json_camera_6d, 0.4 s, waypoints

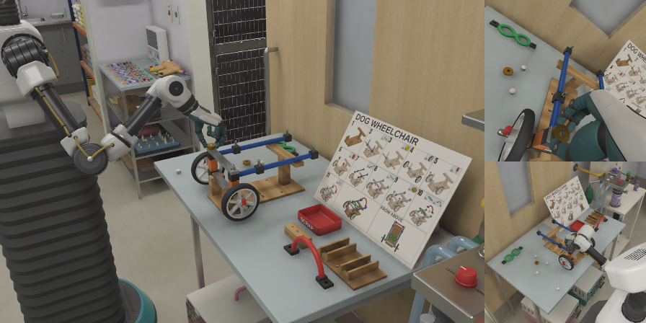R -99 -56 1463, 4 91 42, 97 -13 19, 20, tips 21 30 124, 24 66 125, 5 64 125, -10 43 56, -22 42 50. Base. Camera 734, -5 -91 -42
{"arm": {"position": [-0.099, -0.056, 1.463], "rotation": [-0.227, -0.398, 0.889, 0.973, -0.130, 0.191], "gripper": 0.020, "thumb": [0.021, 0.030, 0.124], "index": [0.024, 0.066, 0.125], "middle": [0.005, 0.064, 0.125], "ring": [-0.010, 0.043, 0.056], "little": [-0.022, 0.042, 0.050]}, "base": [0.000, 0.000, 0.000]}

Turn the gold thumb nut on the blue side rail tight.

{"arm": {"position": [-0.101, -0.074, 1.457], "rotation": [-0.223, -0.400, 0.889, 0.974, -0.132, 0.185], "gripper": 0.007, "thumb": [0.017, 0.038, 0.122], "index": [0.023, 0.060, 0.124], "middle": [0.005, 0.060, 0.123], "ring": [-0.011, 0.042, 0.056], "little": [-0.021, 0.041, 0.051]}, "base": [0.000, 0.000, 0.000]}
